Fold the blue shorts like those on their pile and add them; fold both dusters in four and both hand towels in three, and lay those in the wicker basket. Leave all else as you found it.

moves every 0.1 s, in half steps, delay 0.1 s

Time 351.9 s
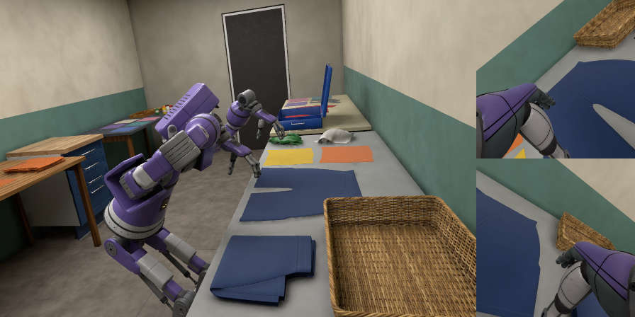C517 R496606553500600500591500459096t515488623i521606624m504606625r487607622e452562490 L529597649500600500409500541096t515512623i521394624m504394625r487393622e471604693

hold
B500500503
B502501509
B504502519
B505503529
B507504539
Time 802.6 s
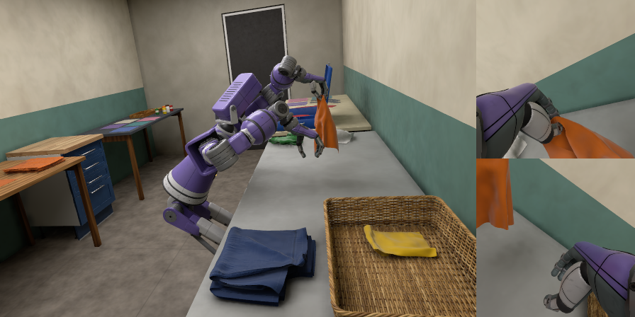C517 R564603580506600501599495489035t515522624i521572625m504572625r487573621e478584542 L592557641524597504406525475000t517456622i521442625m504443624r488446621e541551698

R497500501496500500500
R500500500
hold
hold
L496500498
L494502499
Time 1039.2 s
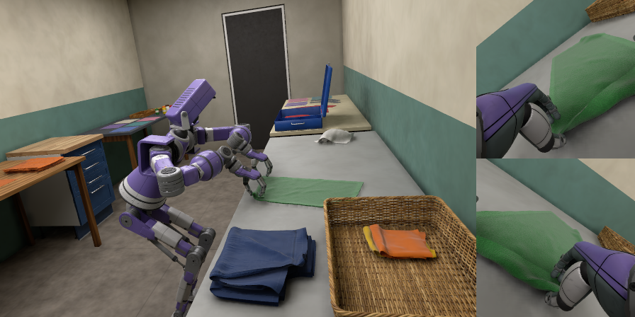C517 R505646599511599502597490480028t515526624i521568625m504568625r488569622e427604544 L516645653511599498403511520028t515474624i521432625m504432625r488431621e495605735

R483496503500500504500t500495500i500505500m500505500r500505500 L482496505500500504500t500505500i500495500m500495500r500495500
R478494505502500505500t500498500i500502500m500502500r500502500 L478494505500500504500t500502500i500498500m500498500r500498500
R478490505502500505500t500493500i500506500m500507500r500507500 L478490505502500505500t501507500i500493500m500493500r500493500
R486482502499500506500t500498500i500502500m500502500r500502500 L484484501502500505500t501502500i500498500m500498500r500498500
R493472501500500504500t500493500i500507500m500507500r500507500 L493474501t500507500i500493500m500493500r500493500
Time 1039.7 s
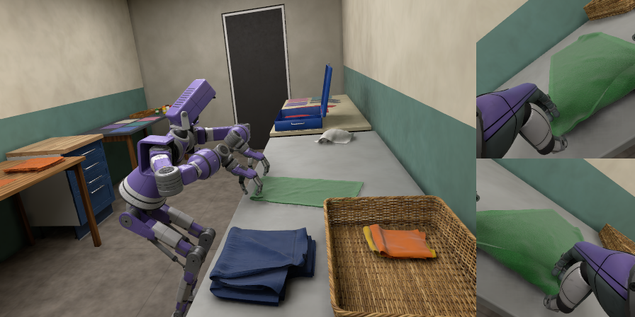C517 R500644600507600503598493480040t515520624i521574625m504574625r488575622e426603543 L512644655507600498402507520040t515480624i521426625m504425625r488425621e495605735

R500466500t500498500i500502500m500502500r500502500 L500466500501500503500t500502500i500499500m500499500r500498500e503474499
R505462498t500493500i500506500m500506500r500506500 L504460500t500507500i500494500m500494500r500494500
R507462499t500498500i500501500m500501500r500501500 L507460499t500502500i500499500m500499500r500499500
R508464497500502500500t500495500i500505500m500505500r500505500 L511464496500502500500t500505500i500495500m500495500r500495500
R508468497497504501500t500498500i500502500m500502500r500502500 L511468494500504500500t500502500i500498500m500498500r500498500
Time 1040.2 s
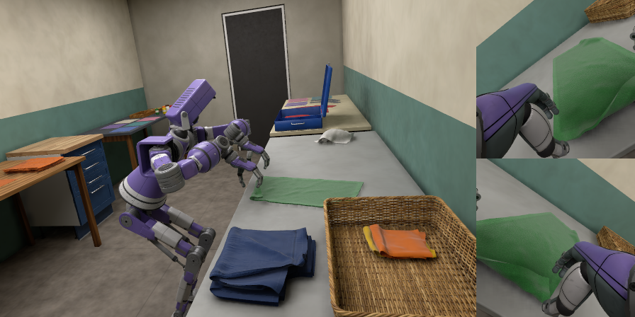C517 R501635599506600503598495480051t515514624i521580625m504580625r488580622e427600543 L512634654505600499402506520051t515486624i521421625m504420626r488420621e496599735

R509472495497506501500t500496500i500504500m500504500r500504500 L513472491500506500500t500504500i500496500m500496500r500496500
R511474494497506501500t500498500i500502500m500502500r500502500 L516474485500506500500t500502500i500498500m500498500r500499500
R513474491500506500500t500497500i500503500m500503500r500503500 L520476481500506500500t500503500i500497500m500497500r500497500
R512476488498506499500 L522476477500506500500
R513480486497506501500t500497500i500503500m500503500r500503500 L523478473498506499500t500503500i500497500m500497500r500497500
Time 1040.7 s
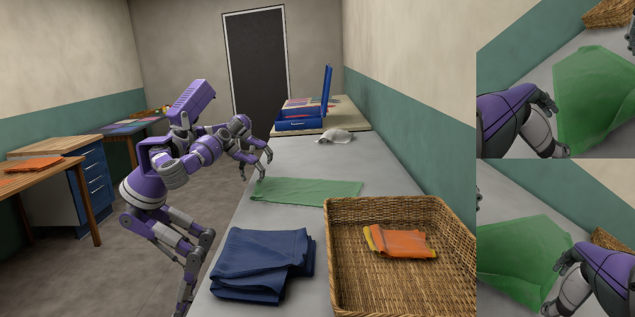C517 R504627597506600501597495474060t515509624i521585625m504585625r487585622e431596545 L517627650505600499403505526060t515491624i521416625m504415625r488415621e496595732

R513482486497506501500 L525480474498506499500
R512484488t500498500 L524486476500506500500t500502500i500498500m500498500r500498500
R511488490498504499500m500501500r500501500e504488502 L521490479500504500500t500502500e502488486
R508494493 L514492484
R504496495500502500500 L509494491
